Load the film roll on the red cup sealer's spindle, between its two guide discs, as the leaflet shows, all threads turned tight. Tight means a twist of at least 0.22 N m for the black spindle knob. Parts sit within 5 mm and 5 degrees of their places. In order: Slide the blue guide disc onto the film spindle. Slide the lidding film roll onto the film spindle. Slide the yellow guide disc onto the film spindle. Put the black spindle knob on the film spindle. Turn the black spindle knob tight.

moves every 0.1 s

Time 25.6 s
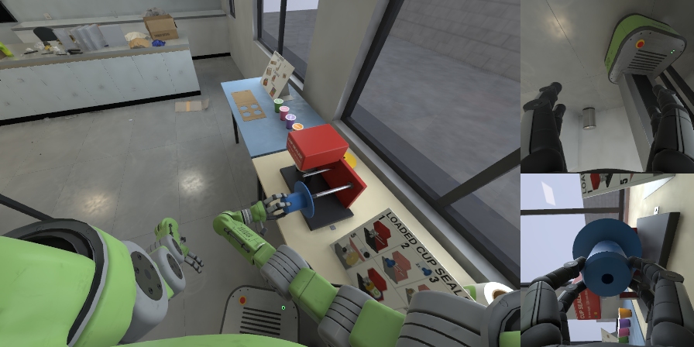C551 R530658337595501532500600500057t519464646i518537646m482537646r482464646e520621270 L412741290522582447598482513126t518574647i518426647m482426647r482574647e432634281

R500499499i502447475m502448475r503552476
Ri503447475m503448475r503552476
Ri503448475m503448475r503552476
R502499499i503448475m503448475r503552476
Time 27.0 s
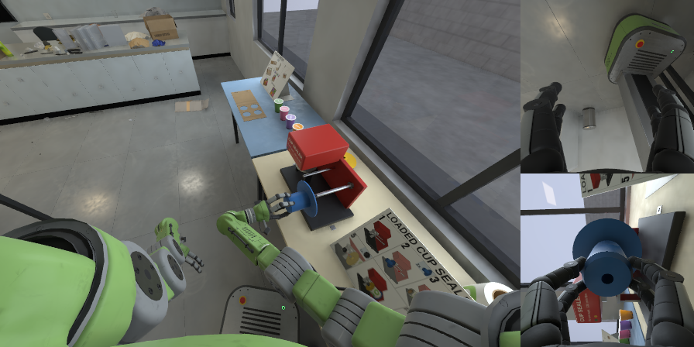C552 R533658338595500532500600500057t519464646i518537646m482537646r482464646e522622269 L412740290522582447598482513126t518574647i518426647m482426647r482574647e433634280

R512499502i503447475m503448475r503552476
R513499503i503447475m503448475r503552475 L501499499
R519499505i503448476m503448475r503552476
R526498507i503448476m503448475r503552476
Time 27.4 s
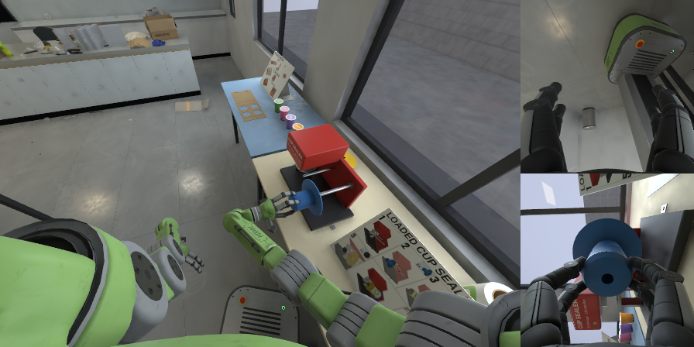C552 R540658340595500532500600500057t519464646i518537646m482537646r482464646e527624268 L412740290522582447598482513126t518574647i518426647m482426647r482574647e433634280

R533499509i503448476m503448475r503552476
R537499511i503448475m503448475r503552475
R539499511i503447475m503448475r503552475
R540499511i503448476m503448475r503552476
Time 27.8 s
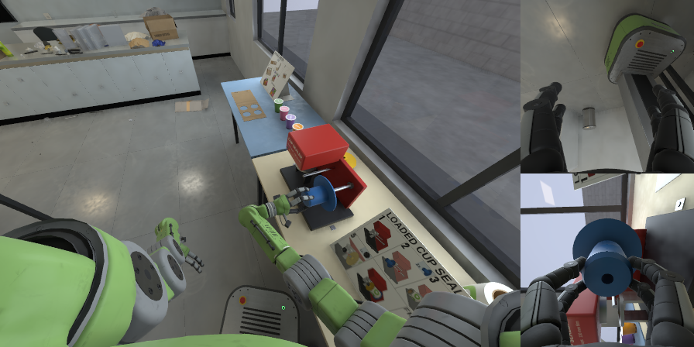C552 R555658345595500532500600500057t519464646i518537646m482537646r482464646e535628266 L412740290522582447598482513126t518574647i518426647m482426647r482574647e433634280

R539499511i503448476m503448475r503552476
R538499511i503448476m503448475r503552476
R537499510i503448475m503448475r503552475
R535499510i503448475m503448475r503552475
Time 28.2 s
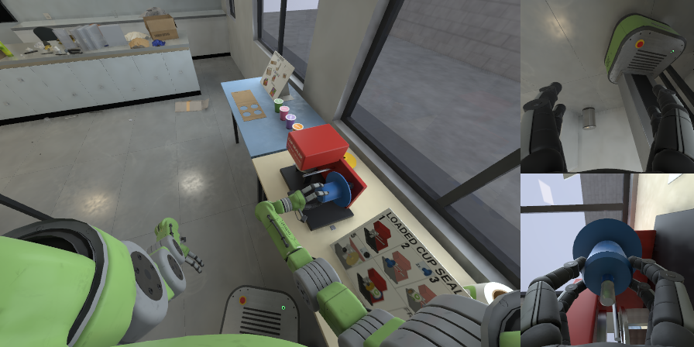C552 R571658350595500532500600500057t519464646i518537646m482537646r482464646e541630265 L412740290522582447598482513126t518574647i518426647m482426647r482574647e433634280

R528499508i503448476m503448475r503552476
R522499506i503448476m503448475r503552476
R515499503i503448476m503448475r503552476
R511499502i503448475m503448475r503552475
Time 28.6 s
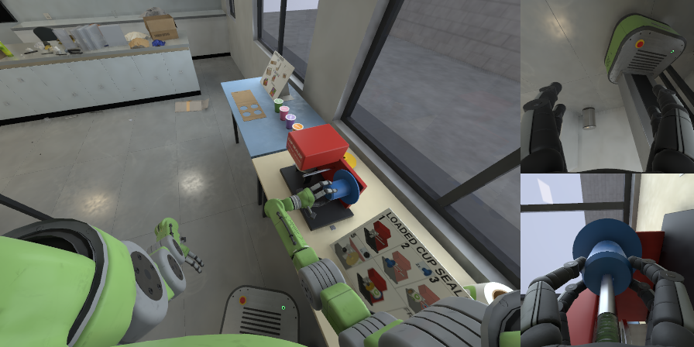C552 R579658353595500532500600500057t519464646i518537646m482537646r482464646e544631265 L412740290522582447598482513126t518574647i518426647m482426647r482574647e432634280

R506499501i503448475m503448475r503552475
R504498500i503448476m503448475r503552476
Ri503448476m503448475r503552476
Ri504448475m503448475r504552475
R502499499i504448475m504448475r504552475
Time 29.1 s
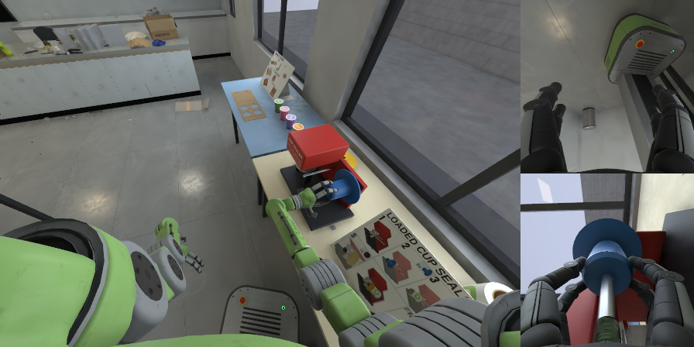C551 R580658353595500533500600500057t519464646i518537646m482537646r482464646e545631265 L412740290522582447598482513126t518574647i518426647m482426647r482574647e433634280

Ri504448475m504448475r504552475
Ri504448475m504448475r504552476
R502499499i504448475m504448475r504552476
Rt499535488i503449478m502450477r503550478
R502500499500500500500t499517496i502473493m502473493r502526493
Rt500499500i500500501m500500501r500500501
Ri500501500m500501500r500499500
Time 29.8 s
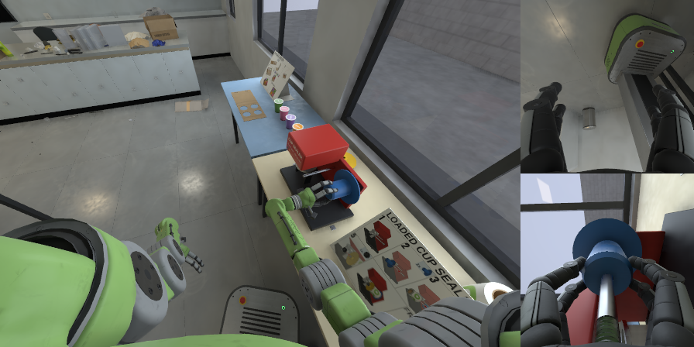C551 R580658353595500533500600500060t520463646i518539647m482539647r482462647e545631265 L412740290522582447598482513126t518574647i518426647m482426647r482574647e433634281

Rt500499500i500501500m500501500r500499500
Rt500499500i500501500m500501500r500499500
Rt500497500i500502500m500502500r500498500
Rt499495500i500503500m500503500r500496500
Ri500503500m500503500
Rt499498501i500502500m500502500r500498500
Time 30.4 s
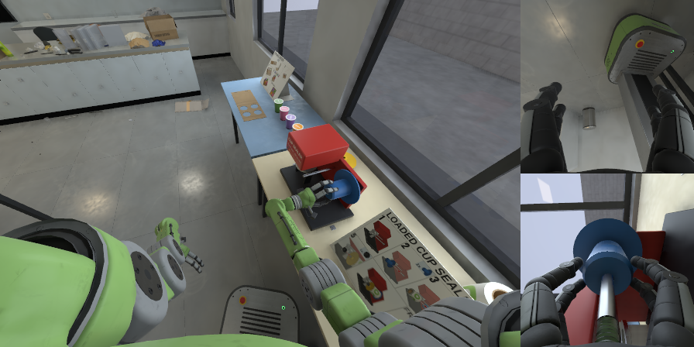C551 R580658353595499533501600500070t519457646i518543647m482543647r482457647e545631265 L412740290522582447598482513126t518574647i518426647m482426647r482574647e433634281

hold
R499500498t500495500i500505500m500505500r500494500
R493499496t500489500i500511500m500511500r500489500
R483499493t500485500i500515500m500515500r500484500
